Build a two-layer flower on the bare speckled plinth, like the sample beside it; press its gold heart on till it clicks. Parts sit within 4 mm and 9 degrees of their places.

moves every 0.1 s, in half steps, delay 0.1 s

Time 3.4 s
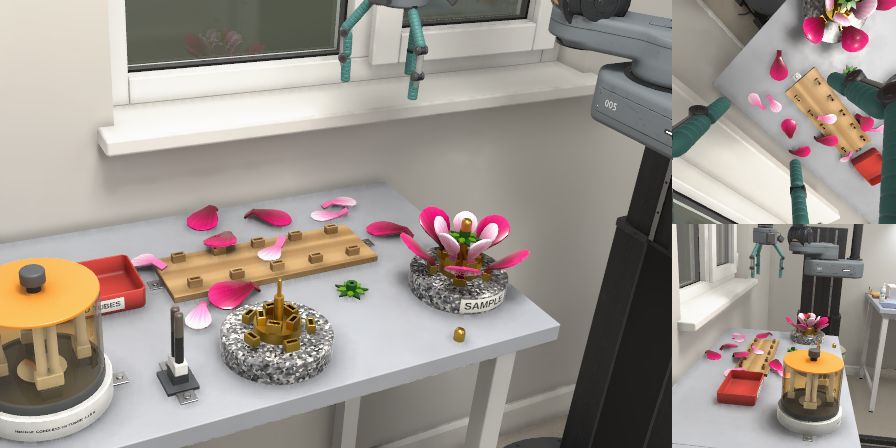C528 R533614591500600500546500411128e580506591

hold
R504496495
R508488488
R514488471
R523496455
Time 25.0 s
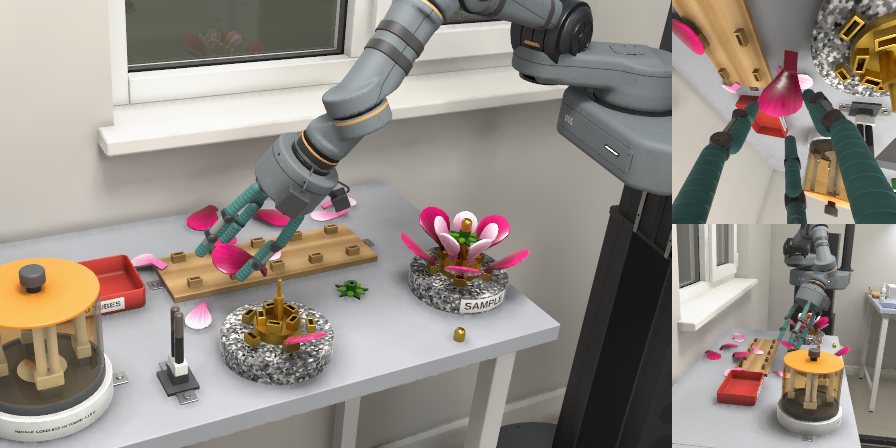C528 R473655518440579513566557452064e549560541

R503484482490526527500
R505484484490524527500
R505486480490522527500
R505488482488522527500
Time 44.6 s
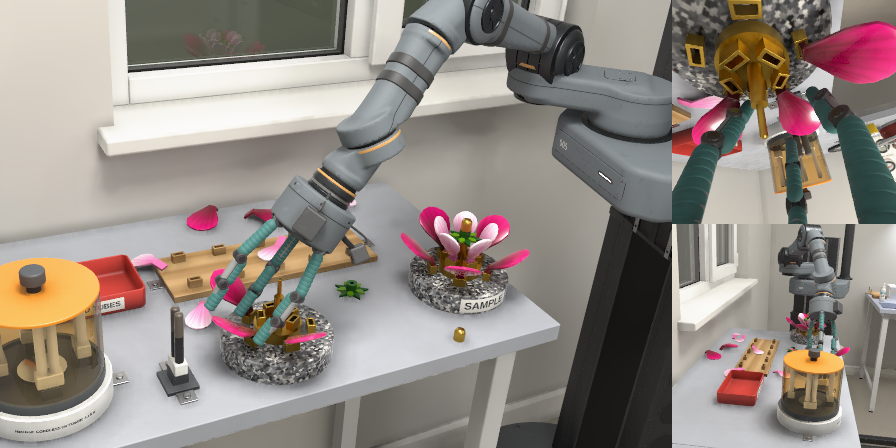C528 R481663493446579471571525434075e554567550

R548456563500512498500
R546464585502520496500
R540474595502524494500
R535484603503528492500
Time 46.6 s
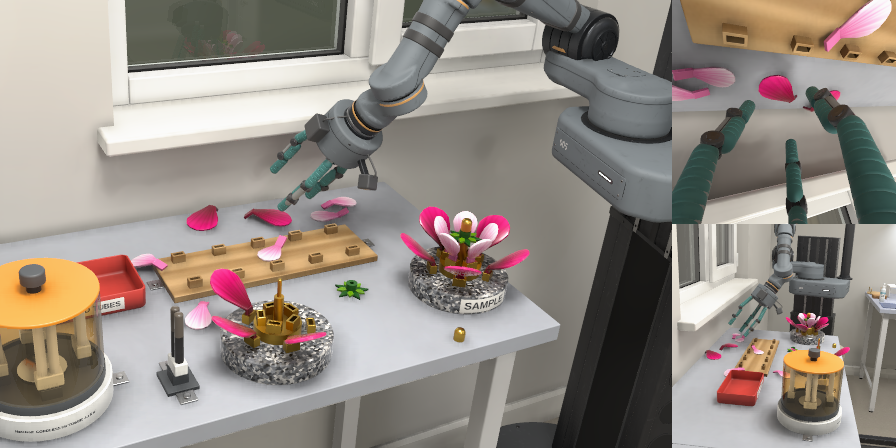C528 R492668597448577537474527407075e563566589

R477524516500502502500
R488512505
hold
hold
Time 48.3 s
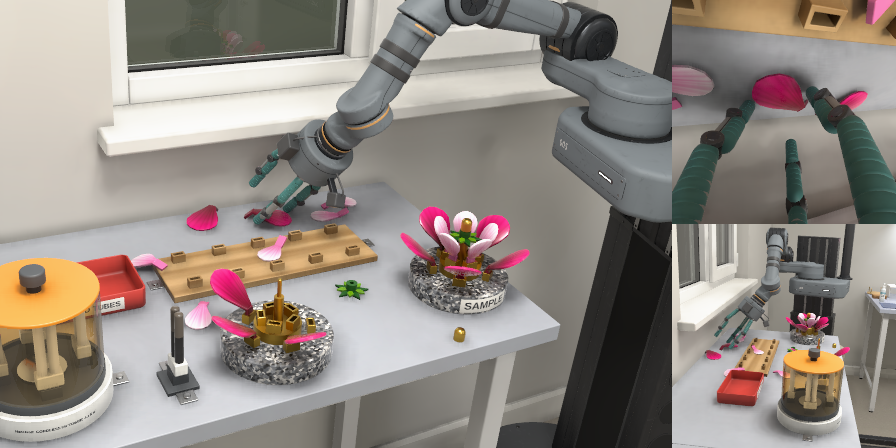C528 R485677603449577538472527408073e556575591

hold
hold
hold
hold
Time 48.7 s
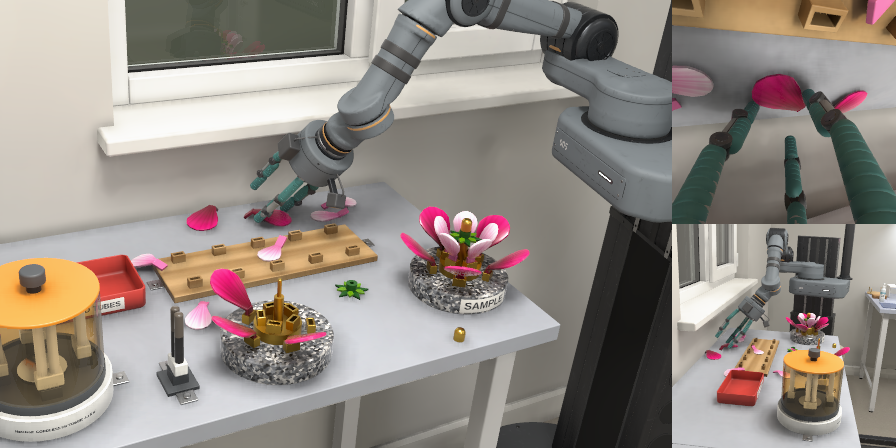C528 R485677603449577538472526408064e557575591

hold
hold
hold
R504494496
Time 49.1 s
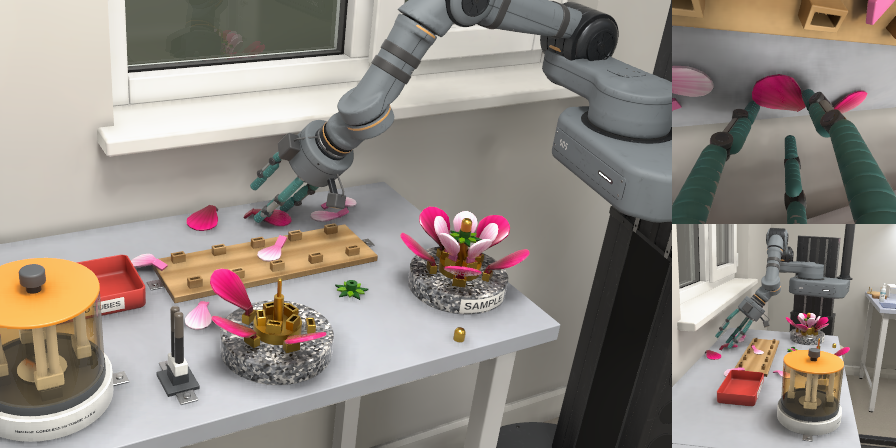C528 R485677603449577538472526408063e557575591

R509486493
R513480491
R517478491
R517476489
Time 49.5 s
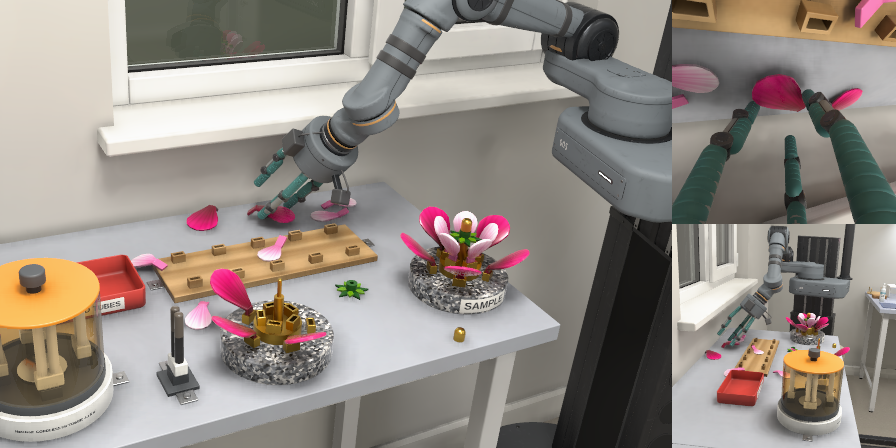C528 R488673600448577538472526408063e559572590

R517478489
R509486493
hold
hold
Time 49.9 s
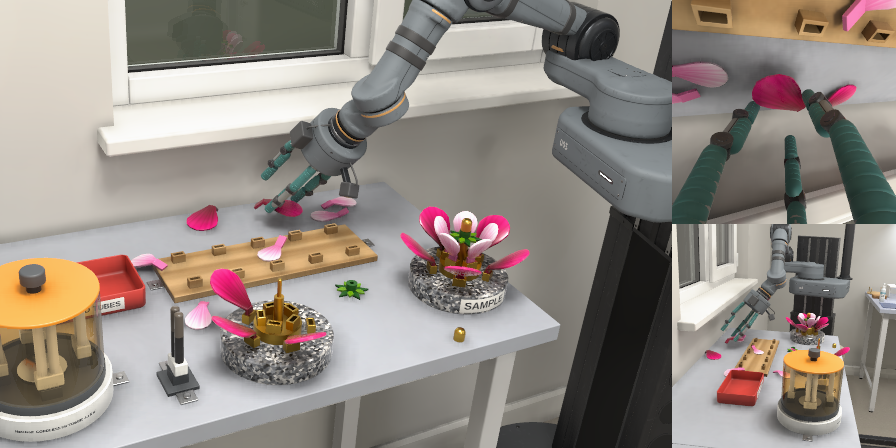C528 R489671599449577538472527408063e561569589

R500500500
R502496498500498498500
R507486482502496496500
R510476465504492494500
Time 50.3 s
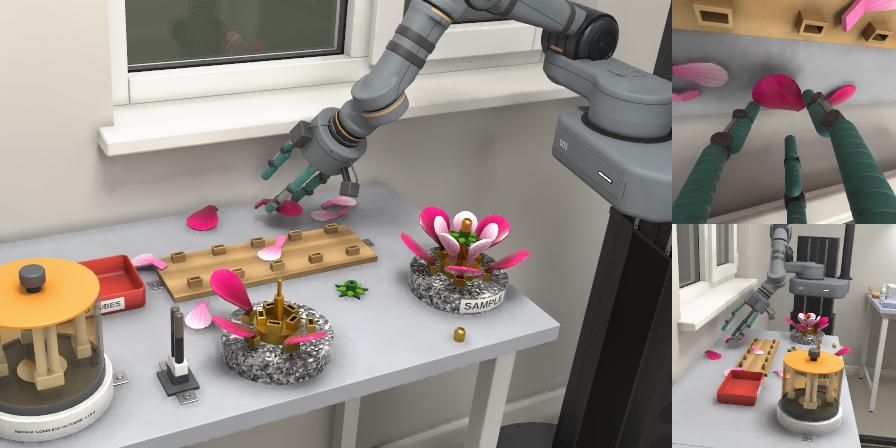C528 R490669598449577537474527407063e561567589

R512472445509484489500
R511470433513476483500
R507474430515472481500
R504480434515472481500
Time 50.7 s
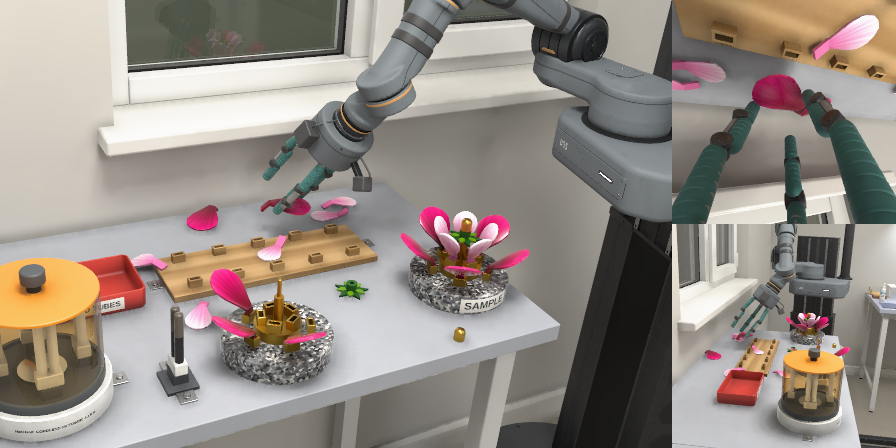C528 R492663584451580536493537407063e561561581

R504482436515472481500
R502484438513470481500
R500486438513470481500
R500486438513470483500
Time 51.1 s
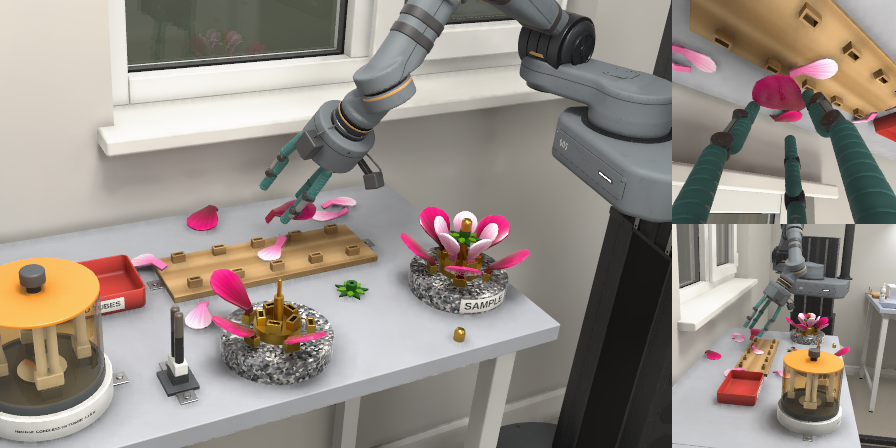C528 R493660571456583534519546413063e558558572

R500486438511470483500
R502486440511470483500
R502488440511468483500
R500490440511468483500
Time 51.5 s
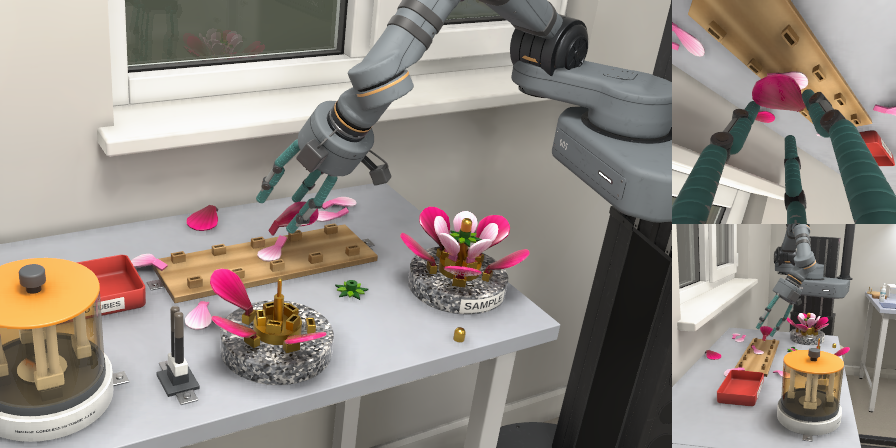C528 R493657557459586531544549425063e557556564

R498490440511468483500
R498490440511468483500
R500492442511468485500
R500492440509466485500
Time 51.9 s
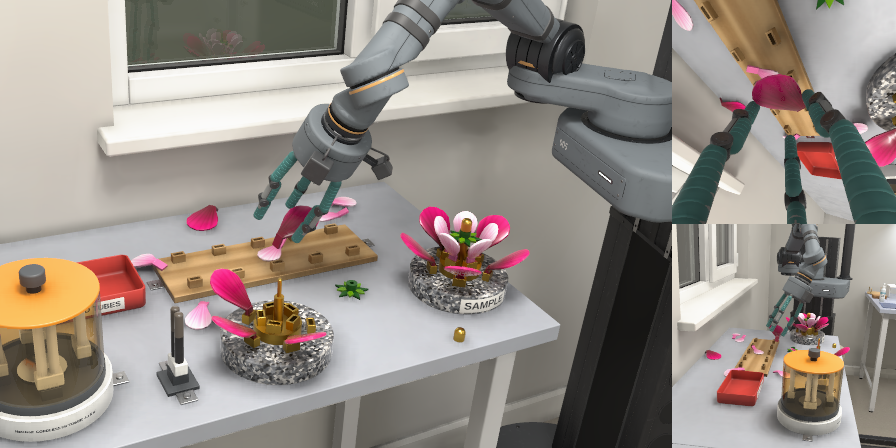C528 R493654543464589529569546445063e555556556

R500492440509466485500
R500494440509468485500
R498496438509466485500
R498498440509466485500
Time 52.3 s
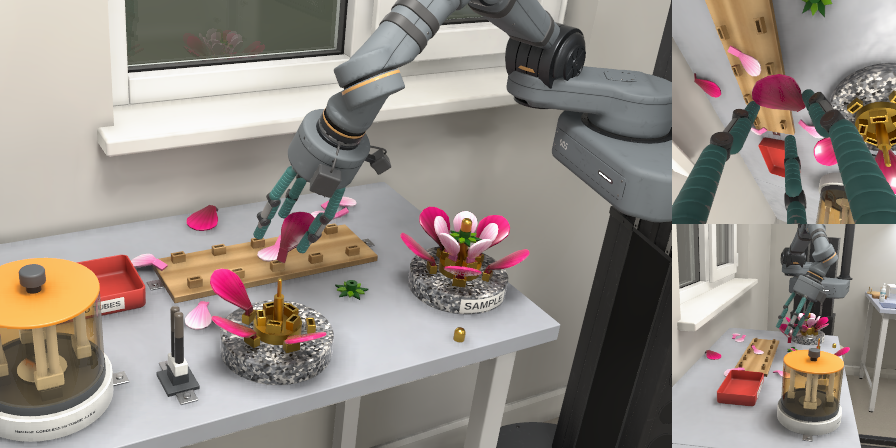C528 R493653529468591526586540467063e553558547

R498502440507466484500
R496504438507468486500
R498514444505472488500
R499524452505478492500
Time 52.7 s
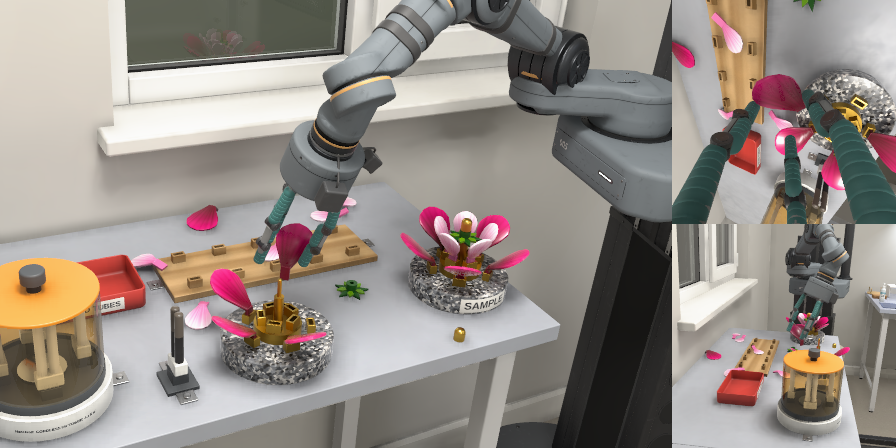C528 R492655517472593524594531489063e551563538

R498528472502488496500
R499524490
R500514502
hold
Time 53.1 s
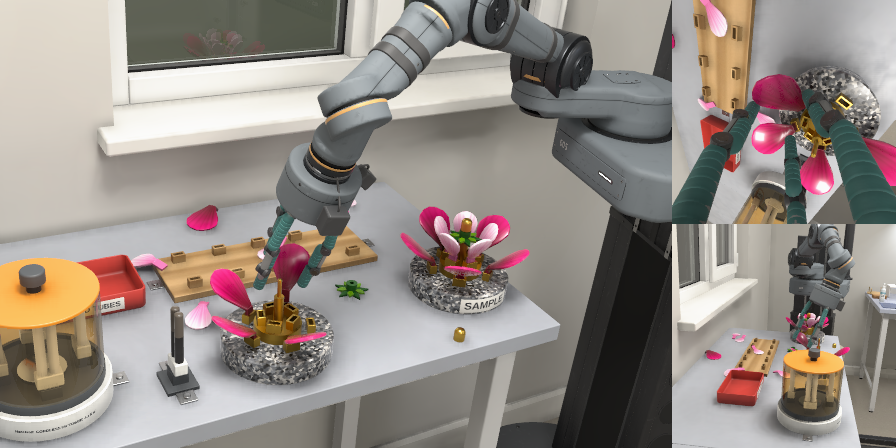C528 R492660515472593524595531492063e550567535

R500500500
hold
hold
hold
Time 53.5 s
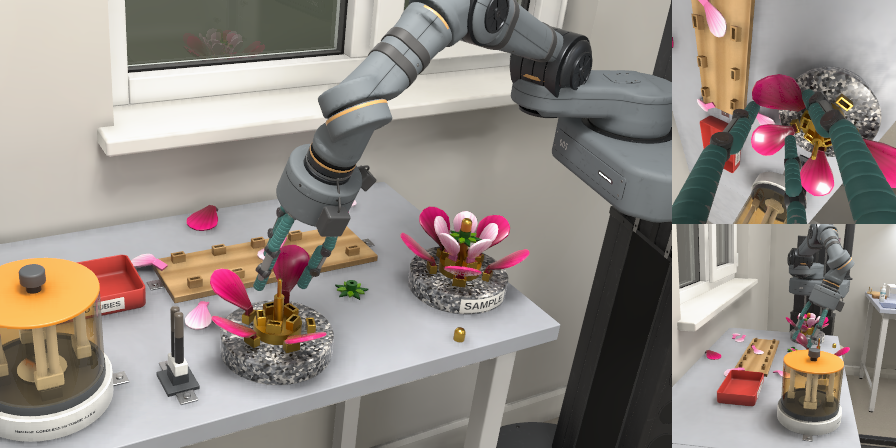C528 R492660514472593524595531492063e550567535

R500502502
R500506500
R500508500
R500506500
R500506500
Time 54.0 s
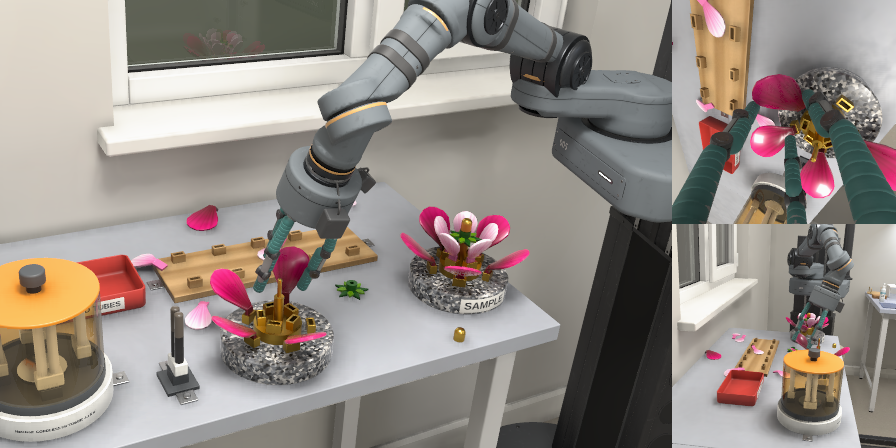C528 R492661514472593524595531492063e550568535

R500506500
R500506500
hold
hold
